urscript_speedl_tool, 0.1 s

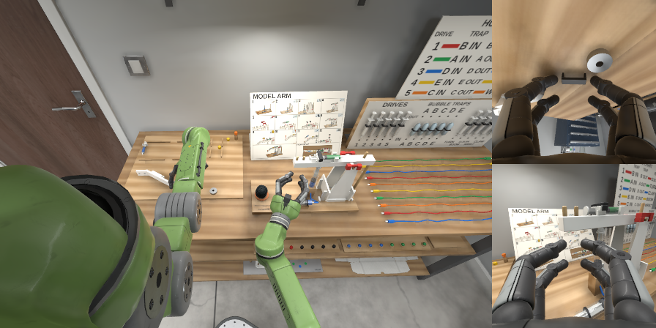R 169 602 457, 41 -9 91, 91 -1 -41, 20, tips 18 -18 147, 18 18 147, -18 18 146, -18 -18 146. L -268 735 500, -39 88 -26, 55 0 -84, 48, tips 18 32 146, 18 -32 146, -18 -32 146, -18 32 147. Base. Head 29 49. Camera 768, 0 75 66, 100 0 0

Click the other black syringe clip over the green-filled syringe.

speedl(in_tool([0.000, 0.000, 0.000, 0.00, 0.00, 0.00]), a=5) # right
rq_move(215) # right
set_thumb([0.000, 0.000, 0.000]) # right
set_index([0.000, 0.000, 0.000]) # right
set_middle([0.000, 0.000, 0.000]) # right
set_ring([0.000, 0.000, 0.000]) # right
speedl(in_tool([0.000, 0.000, 0.000, 0.00, 0.00, 0.00]), a=5) # left
rq_move(170) # left
set_thumb([0.000, -0.044, 0.000]) # left
set_index([0.000, 0.042, 0.000]) # left
set_middle([0.000, 0.041, 0.000]) # left
set_ring([0.000, -0.041, 0.000]) # left
set_base([0.000, 0.000, 0.00])
set_head([0.00, 0.00])
